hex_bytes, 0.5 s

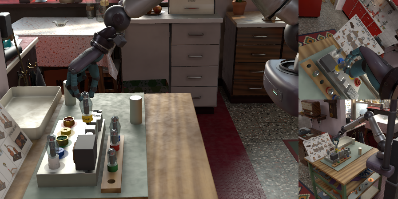R -191 446 1103, 1 100 0, -92 0 -39, 18, tips 15 30 124, 24 62 126, 6 63 125, -10 43 56, -22 42 51. Base. Camera 703, 0 39 92, 100 1 0

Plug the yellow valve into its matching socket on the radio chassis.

5C689D8C380A7E8CA4F8B8048187F38017F47F38037F27F3800800800800800800800800800
